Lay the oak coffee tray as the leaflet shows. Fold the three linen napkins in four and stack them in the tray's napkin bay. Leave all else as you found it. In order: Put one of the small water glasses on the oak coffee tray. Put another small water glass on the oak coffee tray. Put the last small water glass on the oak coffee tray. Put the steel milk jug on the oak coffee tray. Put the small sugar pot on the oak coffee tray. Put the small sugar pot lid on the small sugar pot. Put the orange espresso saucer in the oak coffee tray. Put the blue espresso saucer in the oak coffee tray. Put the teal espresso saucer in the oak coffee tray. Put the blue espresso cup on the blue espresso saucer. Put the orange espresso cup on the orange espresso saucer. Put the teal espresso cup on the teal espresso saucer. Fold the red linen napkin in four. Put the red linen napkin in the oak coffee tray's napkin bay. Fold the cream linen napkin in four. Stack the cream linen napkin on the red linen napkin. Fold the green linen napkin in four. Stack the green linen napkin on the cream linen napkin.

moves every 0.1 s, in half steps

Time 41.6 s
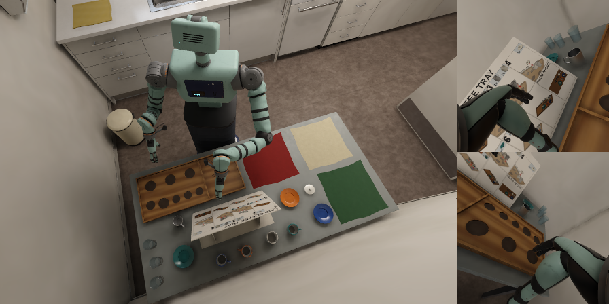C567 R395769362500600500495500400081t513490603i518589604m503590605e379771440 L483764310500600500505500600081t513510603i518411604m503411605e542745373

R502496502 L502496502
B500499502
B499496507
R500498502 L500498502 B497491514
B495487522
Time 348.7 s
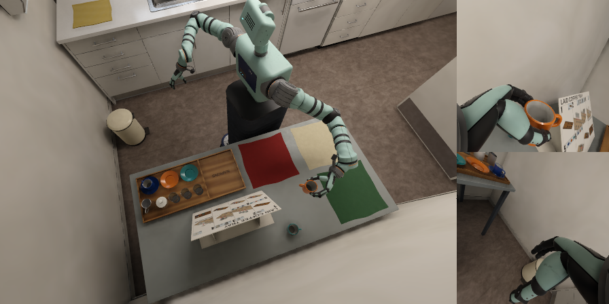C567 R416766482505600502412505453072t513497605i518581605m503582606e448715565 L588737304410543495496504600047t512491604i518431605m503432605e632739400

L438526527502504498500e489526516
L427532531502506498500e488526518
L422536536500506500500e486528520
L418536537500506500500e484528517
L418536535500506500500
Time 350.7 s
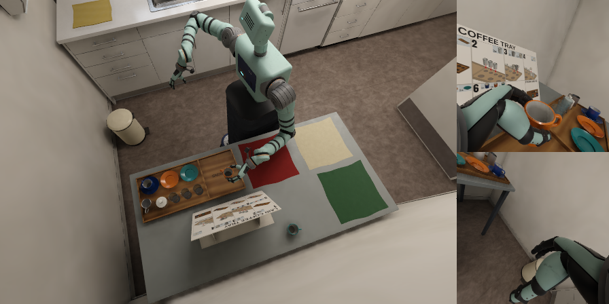C567 R415767482505600502412505453072t513497605i518581605m503582606e448715565 L492769332411544510513503599047t513492604i516431605m504432605e583780399

L410514515500502500500e443510479
L409516517e445506479
L409516519e448504476
L410516522e446502475
L410516522e446498473
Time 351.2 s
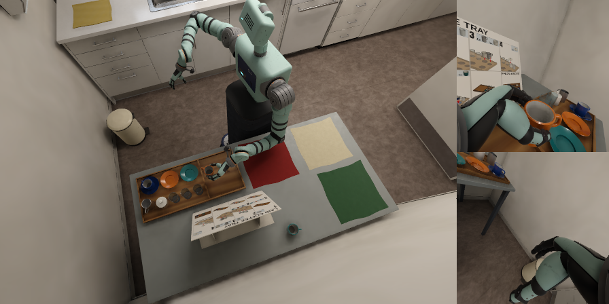C567 R415767482505600502412505453072t513497605i518581605m503582606e448715566 L466775337411544511514503599047t513492604i516431605m504432605e567781393

L411516520e442496475
L411516518e437494478
L410518513t500482498i500510499m501507499e434490473
L409516505e430484474
L412514493e424478469
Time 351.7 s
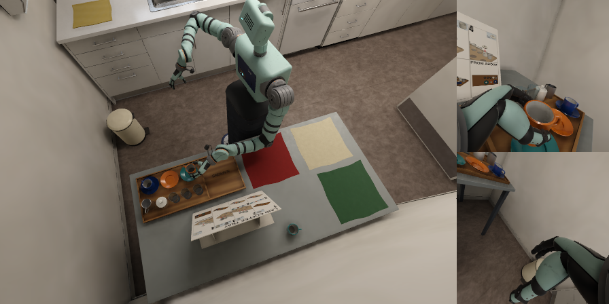C567 R415766482505600502412505453072t513497605i518581605m503582606e448715566 L439780341411544511514503599047t512491604i517431605m504432605e549779386

L412514483e423470465
L411516477e416464472
L413514475e415458476
L427514478e425456476
L443514479e436460484
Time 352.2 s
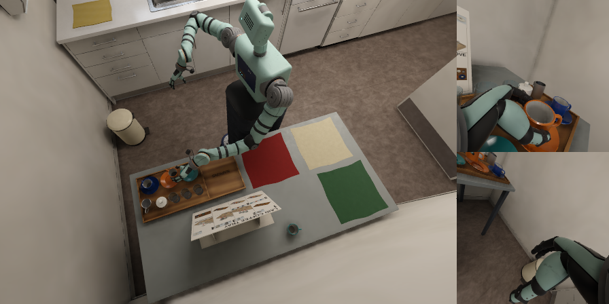C567 R415767482505600502412505453072t513497605i518581605m503582606e448715566 L414785336411544511514503599047t512491604i517431605m504432605e527769378

L461512482
L474510487
L489504492
hold
hold
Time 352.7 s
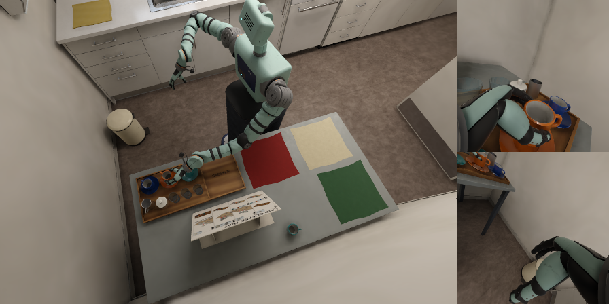C567 R415766482505600502412505453072t513497605i518581605m503582606e448715566 L407787334411544511514503599047t512491604i517431605m504432605e519763378

L504498499
hold
L503498496500500498500
L503500494503500496500
L503502493503500496500
L503506493
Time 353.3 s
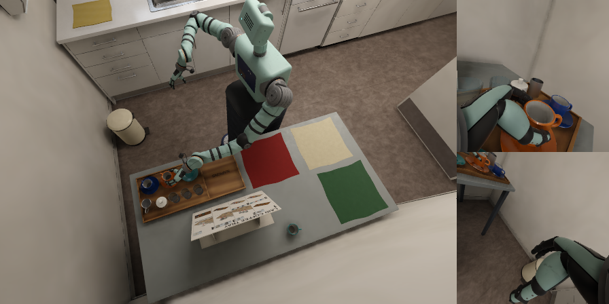C567 R415766482505600502412505453072t513497605i518581605m503582606e448715566 L407788333412546512514501599047t512491604i517431605m504432605e518763377

L503508496500500498500t502482498i500510499m500508498
L504508501
L504506501
L502506500
L502506500
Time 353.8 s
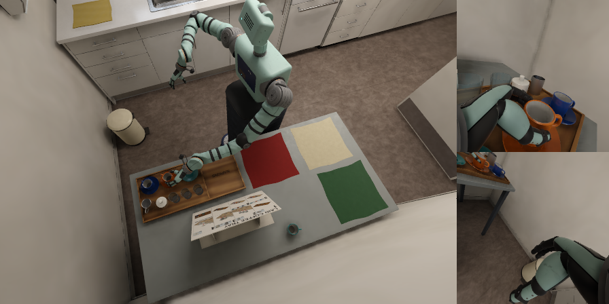C567 R415766482505600502412505453072t513497605i518581605m503582606e448715566 L407791333412547512514501599047t512492604i517431605m504432605e517762377

L504504499
L504502499
L502502500
L502502500
hold
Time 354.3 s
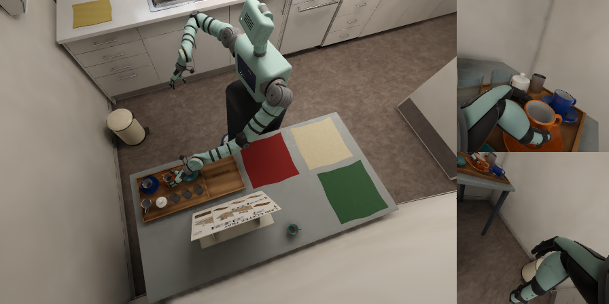C567 R415766482505600502412505453072t513497605i518581605m503582606e448715566 L407793332412547512514501599047t512492604i517431605m504432605e516762378

L504500501
L502502500
hold
hold
L502498498
hold
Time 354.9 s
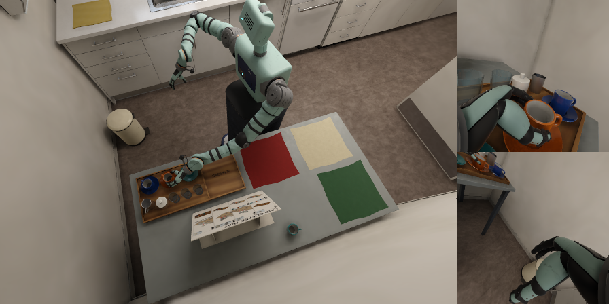C567 R415766482505600502412505453072t513497605i518581605m503582606e448715566 L407793332412546512514501599047t513492604i518431605m504432605e516762378

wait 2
Lt501485498i500508499m500506499
Lt500494500i500504500m500503500
Lt500501500i500499500m500499500
Lt500501500
Lt500501500i500498500m500498500
Lt500502500i500497500m500498500
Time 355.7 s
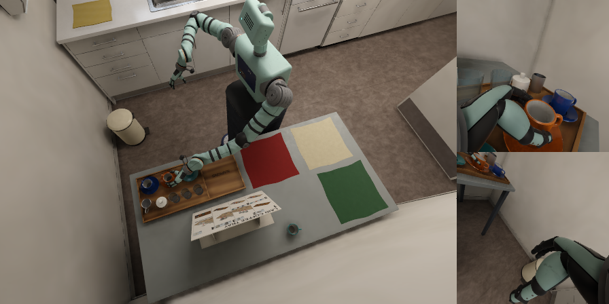C567 R415766482505600502412505453072t513497605i518581605m503582606e448715566 L407793332412547512514501599052t513494604i518430605m504430605e516762378

L502496500t500504500i500495500m500495500
Lt500509500i500490500m500490500
Lt500512500i500489501m500485500
hold
Li500494500
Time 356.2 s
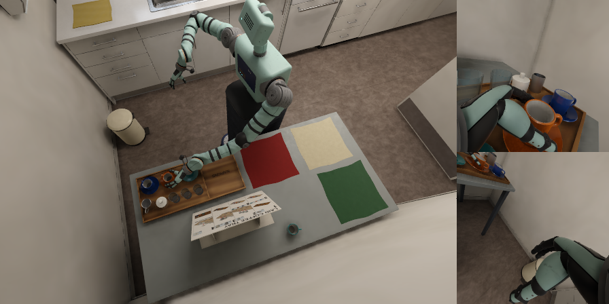C567 R415766482505600502412505453072t513497605i518581605m503582606e448715566 L407793333412547512514501599078t513507604i518416606m504415605e516762378

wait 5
L504496499
hold
hold
L517484497
L533472498
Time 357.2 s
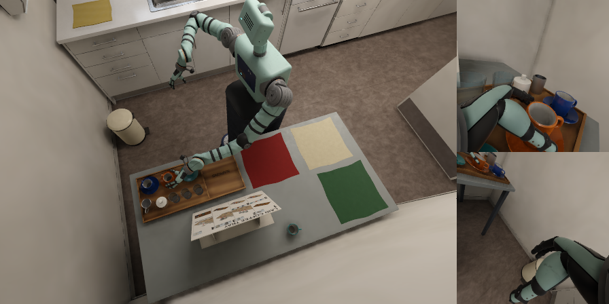C567 R415767482505600502412505453072t513497605i518581605m503582606e448715566 L409791332412547512514501599080t513507604i518416606m504414605e518763377

L551462501
L566454506500500500500
L580454517500500498500
L588458529499500496500e583534502
L593462536499500496500e584530506
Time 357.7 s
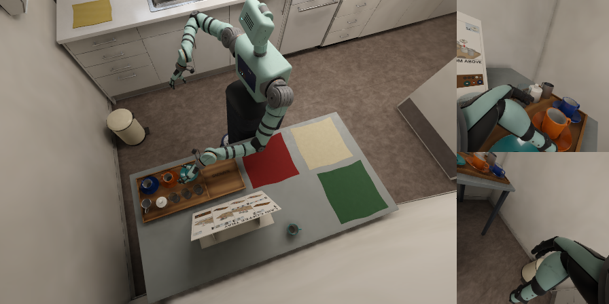C567 R415766482505600502412505453072t513497605i518581605m503582606e448715566 L430780337414549511513501599080t513507604i518416606m504414605e538772376

L593464536499500496500
L594466530499500494500
L595470524499500494500
L598478508499498494500e580506505
L602488491500496492500e584498498
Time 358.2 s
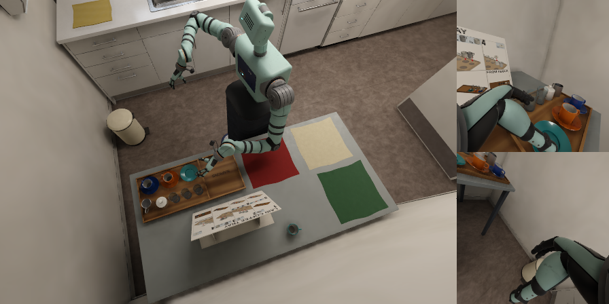C567 R415766482505600502412505453072t513497605i518581605m503582606e448715566 L456773343417555509512502599080t513507604i518416606m504414605e560778380

L604492479501494492500e584494498
L604494477500492492500e586488500
L604494475500492492500
L604492475500494492500
L606494475500494492500
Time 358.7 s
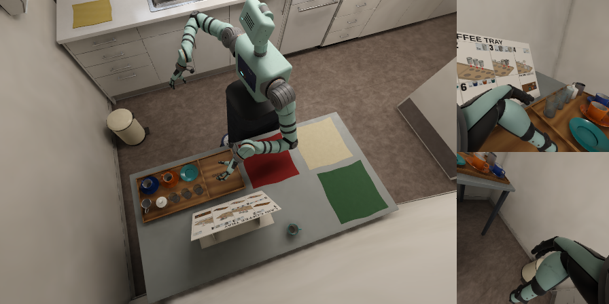C567 R415766482505600502412505453072t513497605i518581605m503582606e448715566 L485772336421561504506501600080t513507604i518416606m504414605e584774380

L606494475500492492500
L604494475500492492500
L604494475500492492500e589450513
L604496477500492490500
L604500479500492490500
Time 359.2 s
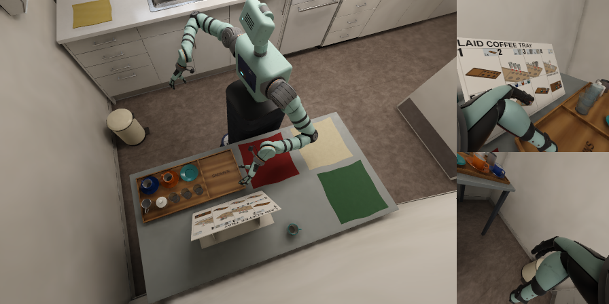C567 R415766482505600502412505453072t513497605i518581605m503582606e448715566 L514772330426568498499501600080t513507604i518416606m504414605e609761384

L603502481502492488500
L603504481502492488500
L603504481500492488500
L603506483501490486500
L603506483503490486500
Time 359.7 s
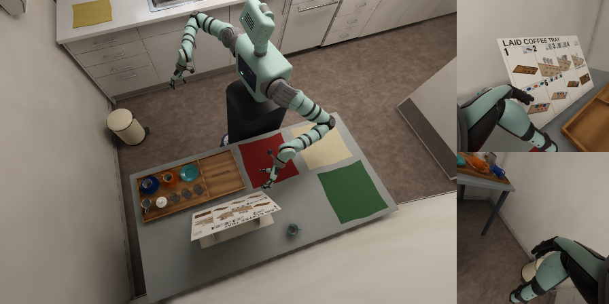C567 R415766482505600502412505453072t513497605i518581605m503582606e448715566 L543774324435576494491500600080t513507604i518416606m504414605e627745394

L603506481503492486500e543432531
L601506481501492486500e532444533
L601506481501490486500e516478544
L596506476503490486500e502508541
R500498500 L586506467503490486500e493524525
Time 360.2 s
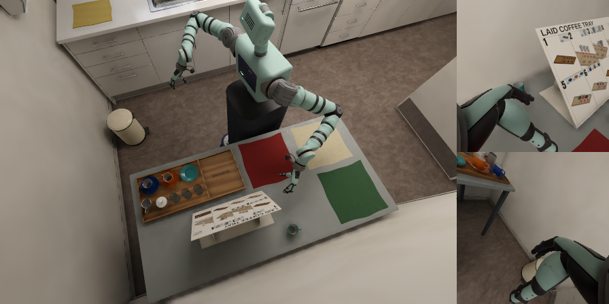C567 R415766482505600502412505453072t513497605i518581605m503582606e448715566 L571776318446584491483499599080t513507604i518416606m504414605e634734404

L561508444503490486500e485528483
L536510419505488485500e483520440
L521510402505486485500
L516508395503486484500
L514508395503486482500
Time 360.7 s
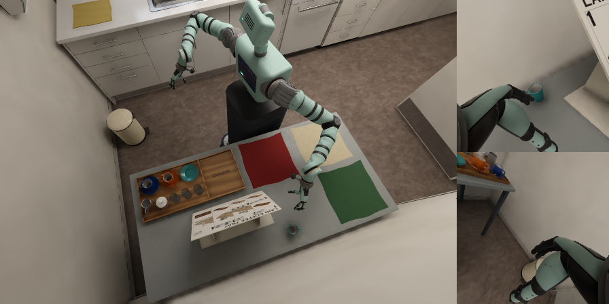C567 R415766482505600502412505453072t513497605i518581605m503582606e448715565 L580779294459590490472498596080t513507604i518416606m504414605e629738389

L514508397503484482500
L509510398501486484500
L505512401501488486500
L498518416500492490500
L490520433499496494500
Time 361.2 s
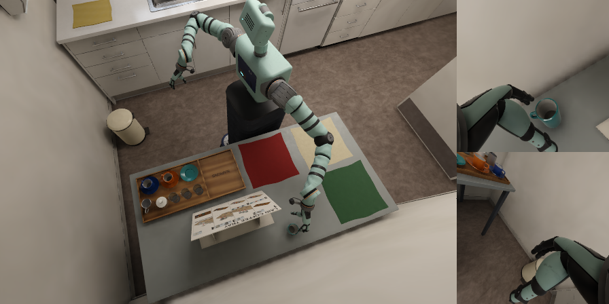C567 R415766482505600502412505453072t513497605i518581605m503582606e448715565 L582785268470595489463499593080t513507604i518416606m504414605e616738365

L487518451
L490512468498498498500
L493504484
hold
L500496502
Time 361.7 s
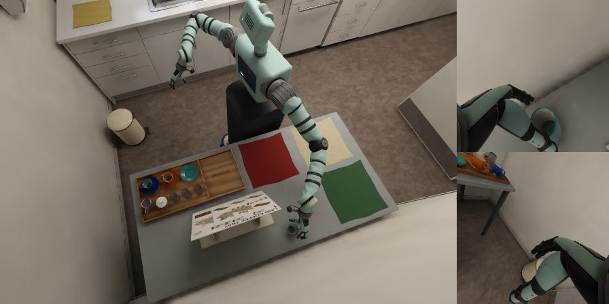C567 R415766482505600502412505453072t513497605i518581605m503582606e448715565 L580788262471595489462499592080t513507604i518416606m504414605e609739359

hold
hold
hold
L498496502
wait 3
L500502502
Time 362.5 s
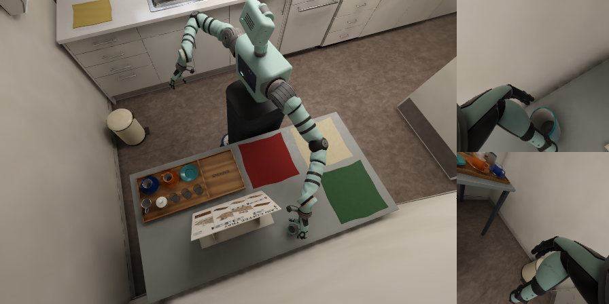C567 R415766482505600502412505453072t513497605i518581605m503582606e448715565 L580788262471595489462499592080t513507604i518416606m504414605e609739359

L498510502
L498516502
L497520504
L497522504
L500520502
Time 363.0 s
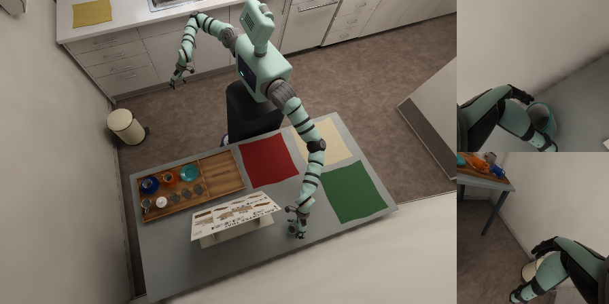C567 R415766482505600502412505453072t513497605i518581605m503582606e448715565 L579793262471595489462499592080t513507604i518416606m504414605e607742359

L500514502498500500500
L500508502
hold
L500498502
hold
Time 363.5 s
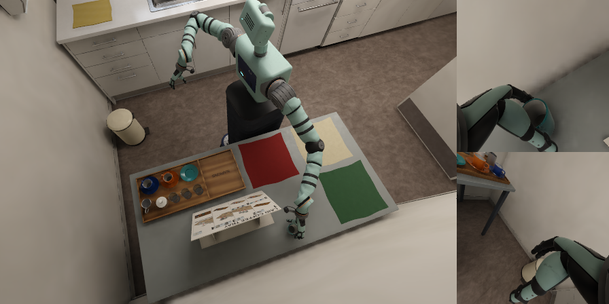C567 R415766482505600502412505453072t513497605i518581605m503582606e448715565 L579796262471595488462500592080t513507604i518416606m504414605e606743359

hold
Lt500497500i500499499m499503500
Lt500494500i500502499m499505500
Li500501499
Lt500495500i500500499m500505500
Lt500495500i500498498m500505500
Lt500495500i500497498m500505500
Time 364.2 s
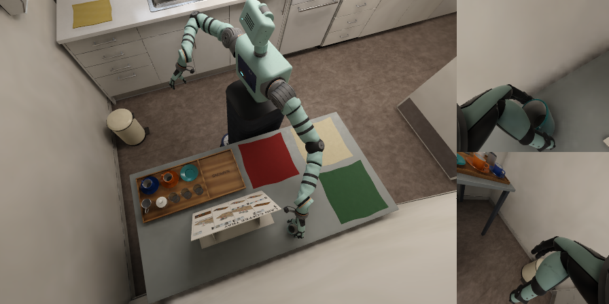C567 R415766482505600502412505453072t513497605i518581605m503582606e448715565 L579796262471595488462500592067t513500604i518421607m503421605e606743359

Lt500495500i500492498m500505500
Lt500495500m500505500
Lt500495500m500505500
Lt500495500m500505500
Lt500495500m500505500
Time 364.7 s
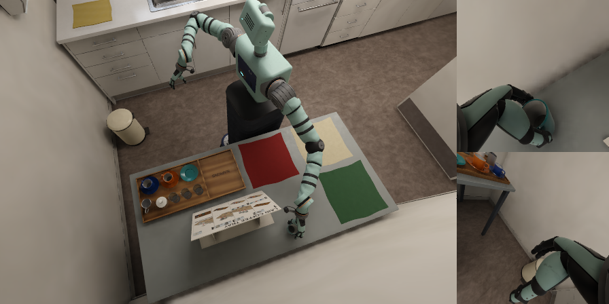C567 R415766482505600502412505453072t513497605i518581605m503582606e448715565 L579796262471595488462500592060t513493604i518413605m503428605e606743359

Lt500496500m500505500
Lt500501500m501500500
Lt500494500i500504501m500502500
Lt500488499i500508502m500504499
Lt501483498i500511503m500506499
